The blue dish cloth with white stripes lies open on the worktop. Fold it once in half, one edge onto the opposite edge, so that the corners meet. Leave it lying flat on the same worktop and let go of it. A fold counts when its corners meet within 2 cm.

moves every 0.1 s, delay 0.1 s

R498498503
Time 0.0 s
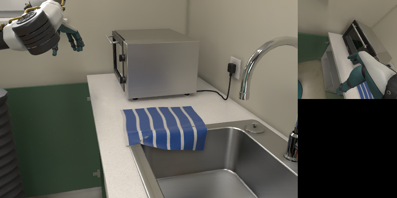C521 R415559545500600500551500586096t515488623i521606624m504606625r487607622l472604602e424527449

Rm500498500
Ri498500500m500481499r500489501l500498501
Ri496500500m500456485r500458494l502476507
Ri495500500m502445462r502437467l506446496
Rm502459456r503449447l507439468
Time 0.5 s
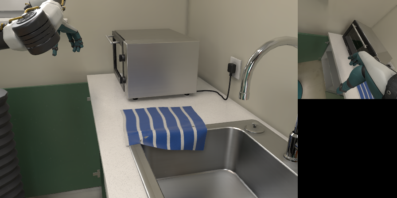C521 R415559545500600500551500586086t515488623i518605624m504572617r487577620l473589608e424527450

Ri498500500m502482469r502476457l505461455
Rl501488464
Rm500499494l500500486
Rm500500495r500500498l501500496
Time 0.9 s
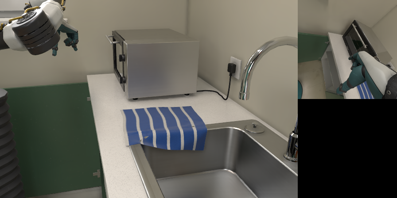C521 R415559545500600500551500586072t515488623i516605624m506544579r490539571l478538564e424527450

R498495502r501500498l501500498e501501500
R498490502r501500498e499491499
R498482502r500500498e496476496
R498475502l500501499e492462494
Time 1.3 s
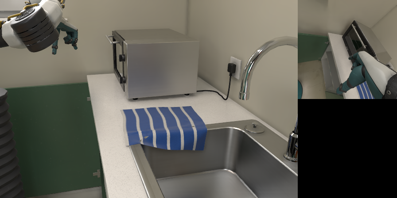C521 R415557545500600500551500586072t515488623i516605624m506544574r491539569l479538561e423525449

R497471503e489453494
R498472503r500501499e492459496
R498476503l500500499e497472498
R499479503r500501499e500479499
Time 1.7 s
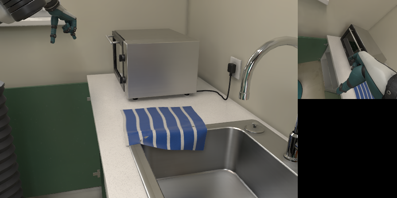C521 R415546544500600500551500586072t515488623i516605624m506544574r490539567l479539560e418505446

R500479503r500501499e500480499
R499479503e500480499
R498480503e501481500
R498479503e501480500
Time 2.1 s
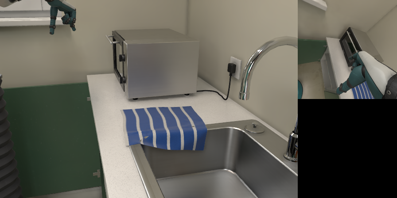C521 R415537545500600500551500586072t515488623i516605624m506544574r490540566l479539560e417493446

R499478503e501480500
R499480503e502483500
R499485503e506491500
R499491503e507499501
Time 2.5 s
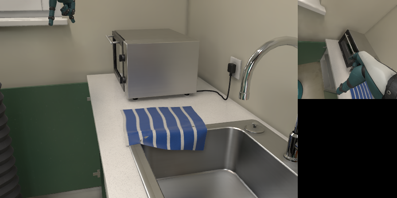C521 R415529545500600500551500586072t515488623i516605624m506544574r490540566l479539560e416482446

hold
hold
hold
hold
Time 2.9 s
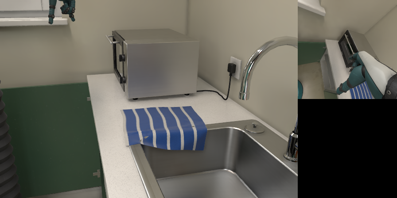C521 R415528545500600500551500586072t515488623i516605624m506544574r490540566l479539560e417480446

hold
hold
R498498503500501501500
R497498506502501503500
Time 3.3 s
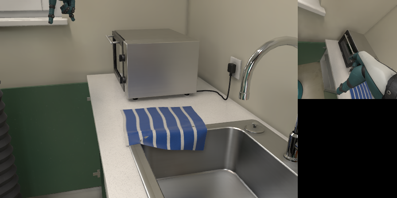C521 R415528545500600500551500586072t515488623i516605624m506544574r490540566l479539560e417480446

R495499509504502506500
R494499513506504510500
R492500516507506513500
R491499518508508516500
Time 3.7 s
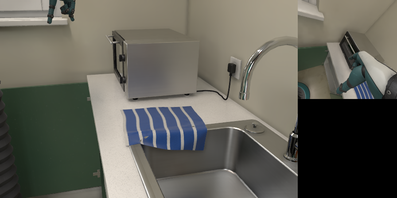C521 R413528549489599507555500583072t515488623i516605624m506544574r490540566l479539560e418483447

R490498521510509519500
R491497524511511523500
R492496525512513526500
R494494527513515530500
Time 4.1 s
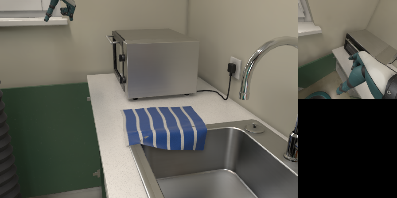C521 R409528557463590524566507575072t515488623i515605624m506544574r490540566l479539560e421487449

R497492528513516533500
R501491528513518536500
R507490528512521539500
R514490527512522542500
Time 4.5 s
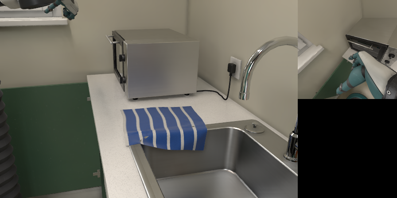C521 R408524569435556551574530561072t515488623i516605624m506544574r490540566l479539560e425499451

R522492525512524545500
R530496522512525548500e501545503
R539501518512526550500e498543500
R547508512511527552500e496541500
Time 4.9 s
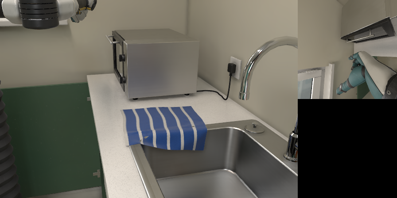C521 R419520579439500580559567545072t515488623i515605624m506544574r490540566l479539560e427512452

R554516506511529553500
R560525499511530554500
R564533490512531555500
R567538482514532554500
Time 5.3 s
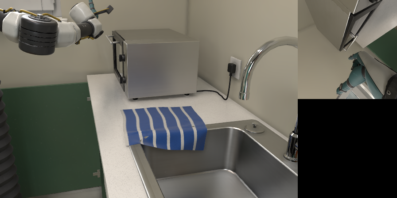C521 R445527580496457590512590543072t515488623i515605624m506544574r490540566l479539560e424529451

R570539473516533553500
R573536466520535552500
R574531459523537550500
R574525453526538546500
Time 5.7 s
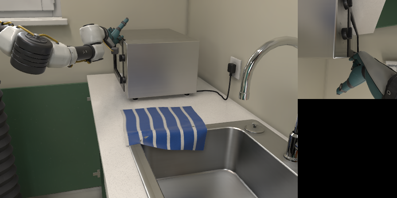C521 R477541567568462563474568569069t515488623i510600625m506544574r490540566l479539560e419541449

R581532445527541544500i505507498
R506503505501500501500t500502501i506507499
Ri507509498
R503504506i508510498
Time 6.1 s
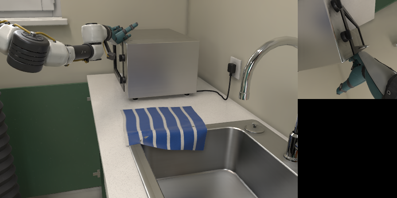C521 R483542562581473552469555578068t515488623i511600625m506544574r490540566l479539560e419540449

Ri509509498
R503504505i510508498
R503503504499502495500t500498500i510508498
R504500503502504497500i510509497
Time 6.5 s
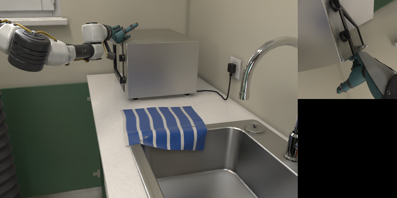C521 R482542563581473552468555578068t515490624i514603624m506544574r490540566l479539560e419540449

R504497502505506500500
R504493500508509502500i507508497
R503489499510511503500
R500486497511511504500i505504498
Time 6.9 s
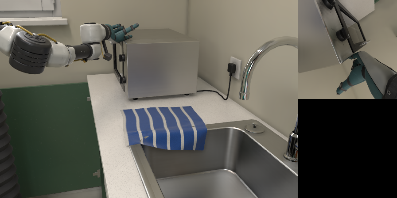C521 R484541561588475541473546585073t515488623i521608623m506544574r490540566l479539560e418541449

R498484496511510506500i499502499
R498484494512510507500i494498500
R499486493512510508500i493498500
R501489492512510508500i495499500
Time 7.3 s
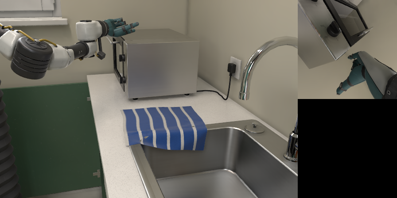C521 R485536558595479523483528595071t515488623i519605624m506544574r490540566l479539560e417545451

R504491491512510509500
R506493490512510509500
R506493489511511509500
R507495488511511509500
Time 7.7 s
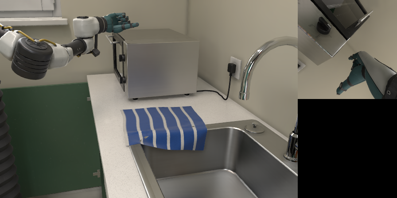C521 R488534552599490506495509599071t515488623i515605624m506544574r490540566l479539560e418545451

R507496487511511509500
R508497486511511508500
R509498485511512509500
R511500484511512509500
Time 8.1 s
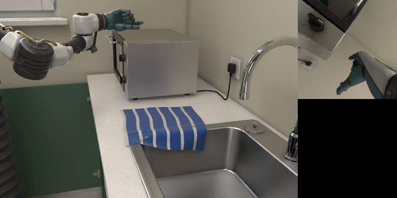C521 R492533545599504490511494599071t515488623i515606624m506544574r490540566l479539560e418546453

R511502484511512509500
R512504483510512508500
R512506482510513509500
R513509480509513509500
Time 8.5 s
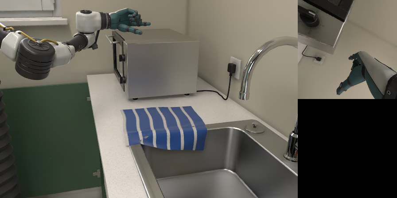C521 R497536537595520474529481594071t515488623i515606624m506544574r490540566l479539560e418546454

R514512479509513510500
R515515478508513510500
R515520477507513510500
R514525477507512511500
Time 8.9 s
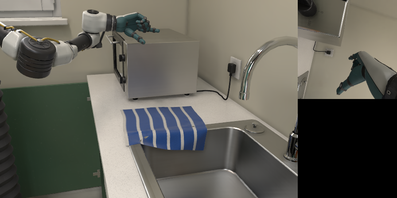C521 R503543527584537461550475583071t515488623i515606624m506544574r490540566l479539560e419545455

R514529476507512512500
R514532475506512513500
R512535476506511513500
R511536477507511513500
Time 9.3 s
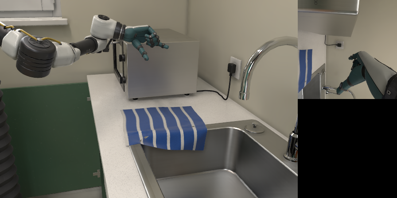C521 R509557516568555452567479571071t515488623i515606624m506544574r490540566l479539560e419545454

R510537477509510512500
R508537479510510512500
R507535481510510511500
R506533485511510511500
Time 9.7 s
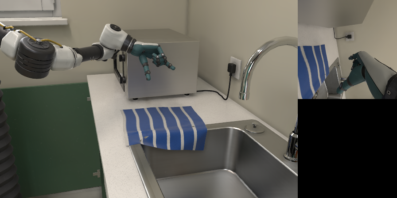C521 R512574507549572451580484557071t515488623i515606624m506544574r490540566l479539560e419545453

R505531487512509510500
R504528489512509509500
R503527489513510508500
R502525491513511507500
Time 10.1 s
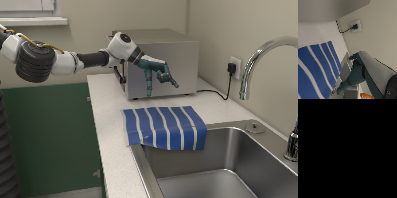C521 R514588502532586459590487543071t515488623i515606624m506544574r490540566l479539560e418549455

R502524492513511507500
R501523494513510507500
R501523495513510507500
R500521495512511506500
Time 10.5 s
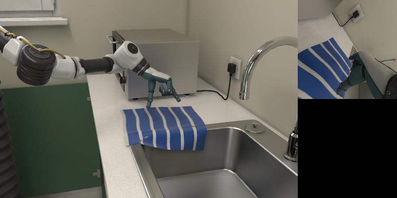C521 R515599499517595473596490526071t515488623i515606624m506544574r490540566l479539560e417552458

R500519497512510505500
R500514498509508504500
R499509499506506503500
R498504499503503501500
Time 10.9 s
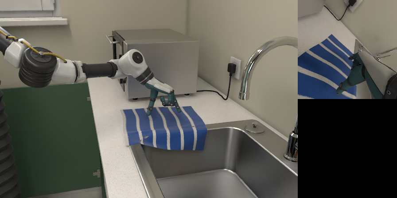C521 R515607498507599487599495512071t515488623i515606624m506544574r490540566l479539560e417554461

hold
hold
hold
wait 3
R498496500
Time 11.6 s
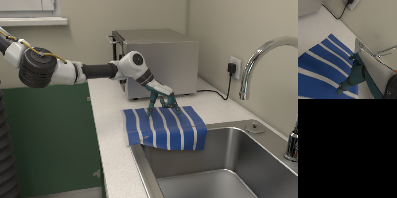C521 R515608498506599488599495510071t515488623i515606624m506544574r490540566l479539560e417555461

hold
hold
hold
R497502501500500502500
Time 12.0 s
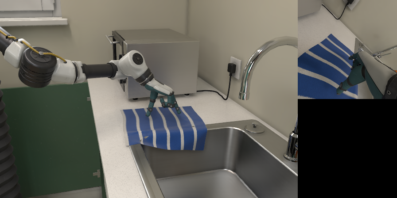C521 R515608498506599488599495510071t515488623i515606624m506544574r490540566l479539560e417554461

R496510500500500504500
R495515500500500505500
R495514500
R495510500
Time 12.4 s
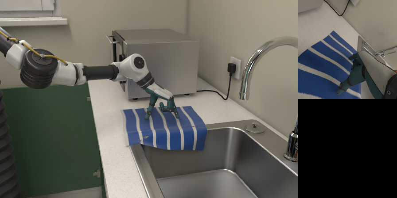C521 R514613498501599488599501510071t515488623i515606624m506544574r490540566l479539560e416556463

R497504500
R497503500
hold
R497502500
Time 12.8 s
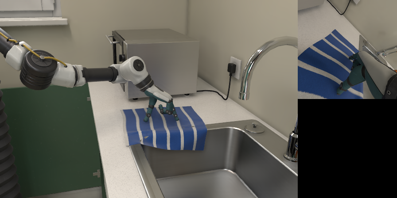C521 R513614498501599488599500510072t515488623i515606623m506544574r490540566l479539560e416558465

R497501502
R495501505i501498501
R493501510500499500500t501500500
R491501514
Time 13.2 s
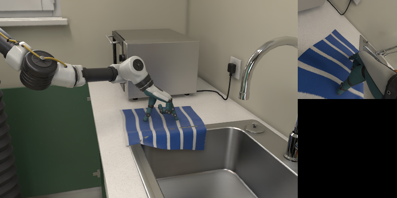C521 R512614499501599488599500510072t514488623i515606623m506544574r490540566l479539560e416558465

R490501518500499500500t502500500
R488500520500498500500
R484500521t502500500
R479501519500498500500t502499499
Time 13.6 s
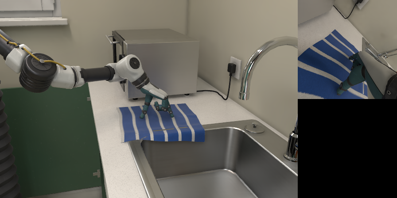C521 R509614506501599488599500513072t515487622i515606624m506544574r490540566l479539560e414560466

R474500515500498500500t502497498
R471500510500498500500
R469499505500498501500
R469499501500498501500t500500501
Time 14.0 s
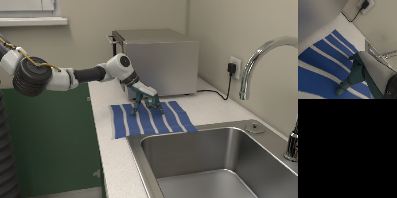C521 R499614512503599488599499515075t516485621i515606624m506544574r490540566l479539560e411562462

R470499500500498501500t499502502
R472499500500498501500t499503502
R474499500
R479500500500499500500
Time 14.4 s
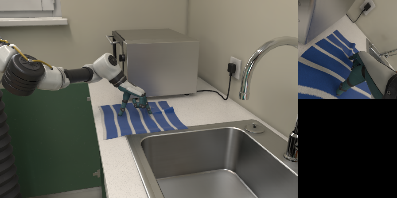C521 R487614511502599488598500518073t515487622i516606624m506544574r490540566l479539560e409558452

R482500501500499500500t500502501
R486500501500499501500
R491500500
R495500500
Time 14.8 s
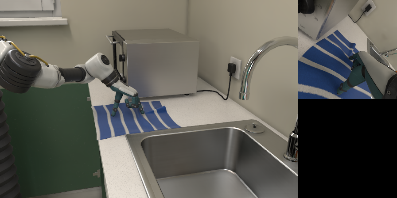C521 R480614512502599488598500519071t514489623i516605624m506544574r490540566l479539560e409554446

hold
hold
Rt502499499
Ri500499500
R499499501499500500500i500498501
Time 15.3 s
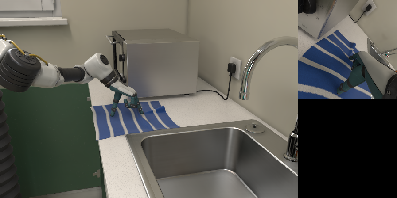C521 R480614511502599488598501519071t514489623i516606624m506544574r490540566l479539560e409553446

R499491501495503500500t501500500
R501481502492505501500t500510501i500494501
R510475503493504502500t499510502i499489501
R521476503t499514501i500489500
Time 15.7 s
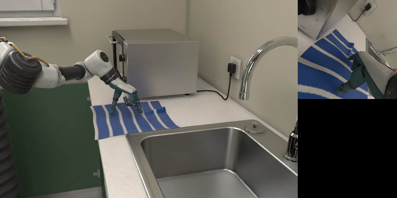C521 R480611511501598482599502516068t516490623i516602625m506544574r490540566l479539560e409555449

R530483501502499502500t499513501i500488500
R534491500506497501500t500512500i500488500
R536496500509496500500t500513500i500487500
R535498500510496499500t500510500m500500499r500500499
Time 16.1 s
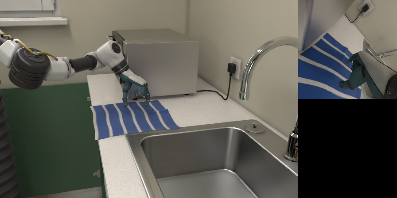C521 R491604512498599483599505516043t515507625i515586625m506544574r490540566l479539560e414553454

R534501501510497497500t500503500i500497500m500500501r500500499
R532506501509498497500t500502500i500499500r499500500
R521513501506498499500t501510498i501487498m500500499r500500499l500501499
R509515501503498500500t500502500i500499500m500500499r500500501l500501500
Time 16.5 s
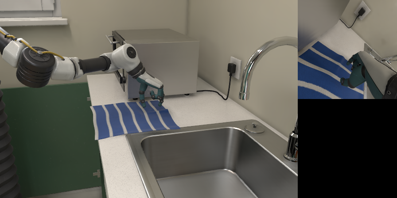C521 R506606512500600497598500521031t515515625i515578625m506543575r490540566l479539560e416554460

R502511500t500499500
R499503500501500500500m500500501r500500501l500500501
hold
hold
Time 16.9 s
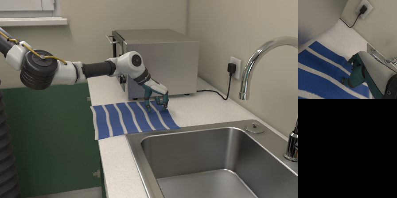C521 R509610513499600500597500523028t515517624i515576625m506543574r490540566l478540560e416557464

hold
R500502500
R501507500500500499500
R501509500
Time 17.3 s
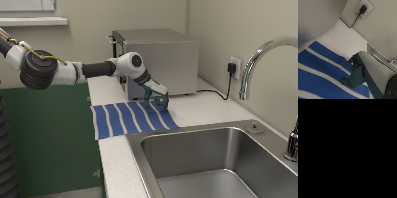C521 R509611513500600500597500523028t515517624i515577625m506543574r490540566l478539560e416557464

R500506500
R499502501
R498503500
hold
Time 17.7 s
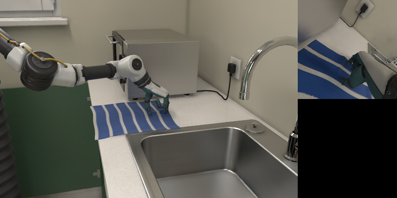C521 R510613513501600501597499523029t515516624i515577625m506543574r490540566l478539560e415559466

hold
R498502500t500505500i499495500
Ri500495500
R497503500i500495500
Rt500505500i500495500
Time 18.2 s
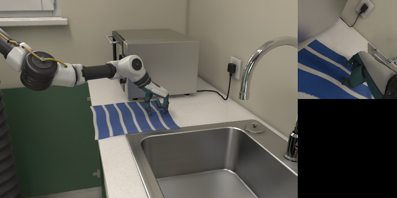C521 R510613513500600501597500523026t515518624i515574625m506543574r490540566l478539560e415559466

R497502499i500495500
R497502499t501499500i500495500
Ri500494500
R497503500i500494500
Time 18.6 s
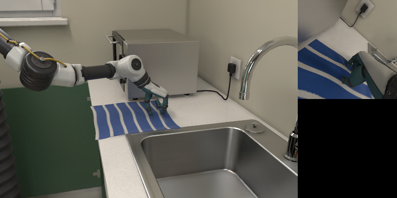C521 R509613513500600501597499523021t515521624i515571626m506543574r490540566l478539560e415559466

R496503500i500493499
R495502499i500492499
R495502499i501492499
R496502499i501495500
